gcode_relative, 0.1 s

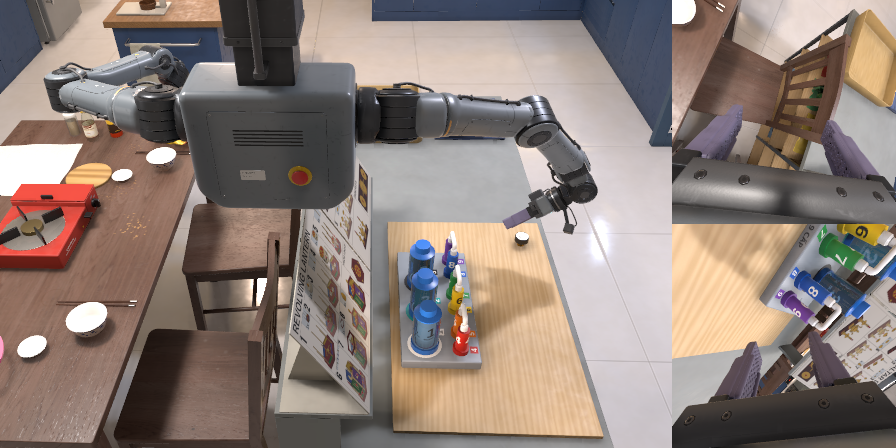R 265 -591 174, -2 80 -60, -74 39 55, 57. L 610 327 329, 52 -22 -83, 19 -91 36, 94. Base. Camera -1070 -200 1304, 76 6 -65, 6 -100 -2

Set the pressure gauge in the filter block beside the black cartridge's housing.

T1 G91 G1 X10.0 Y-7.5 Z-2.9 A-4.8 B3.7 C-4.0 S56.8
